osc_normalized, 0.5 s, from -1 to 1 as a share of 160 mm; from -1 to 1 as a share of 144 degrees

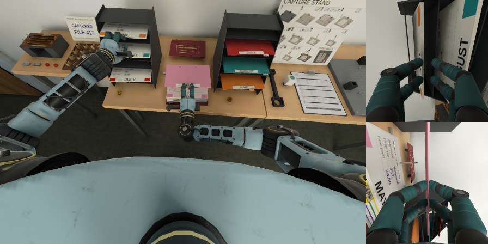R 497 7 127, 100 4 2, -2 0 100, 0, tips 19 -5 130, 19 8 130, -19 8 130, -19 -5 130. L 639 314 228, 96 -1 -28, -28 0 -96, 13, tips 18 15 131, 19 -15 131, -19 -14 131, -19 15 131. Base. Head 4 67. Camera 111 5 615, 39 2 -92, 6 -100 0

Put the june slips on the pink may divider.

[-0.013, 0.003, -0.100, 0.000, 0.000, 0.000, 1.00, 0.000, 0.000, 0.000, 0.000, 0.000, 0.000, 0.000, 0.000, 0.000, 0.000, 0.000, 0.000, 0.002, -0.002, 0.001, 0.000, 0.000, 0.000, 0.76, 0.000, 0.000, 0.000, 0.000, 0.000, 0.000, 0.000, 0.000, 0.000, 0.000, 0.000, 0.000, 0.000, 0.000, 0.000, 0.000, 0.000]
